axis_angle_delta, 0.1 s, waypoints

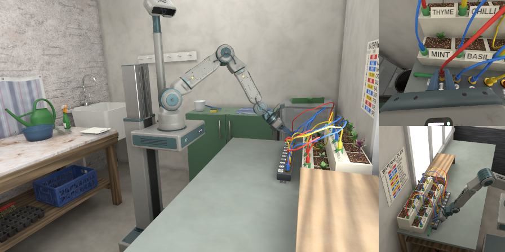R 658 262 81, 74 13 -66, 18 -98 0, 13. Base. Camera 718 -1151 472, -42 88 -23, 91 42 -6

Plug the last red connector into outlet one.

position: 0.0 0.1 -0.5; rotation: -0.34 0.91 0.24 0.1; gripper: 0.0
base: 0.0 0.0 0.0
